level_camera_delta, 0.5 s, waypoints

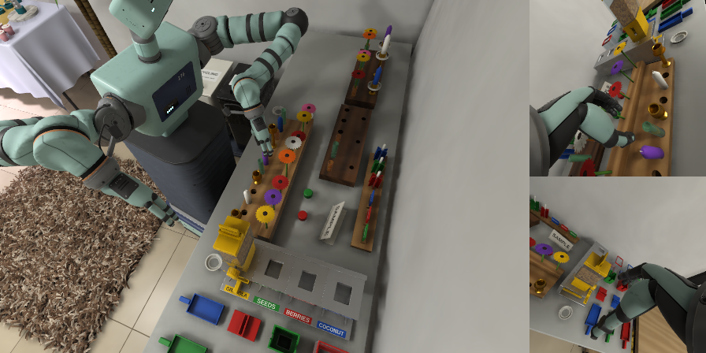R -266 507 261, 1 100 6, 84 2 -55, 81, tips 13 -10 103, 18 89 104, 3 90 105. L -62 731 587, 0 100 1, -49 0 87, 40, tips 12 -13 104, 18 -66 105, 3 -66 105. Base. Camera 898, -6 84 54, 100 7 0

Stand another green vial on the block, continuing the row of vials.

R500500500t500500500i500500500 L487542495500499500501t500499500i500501500m500501500 B500500500
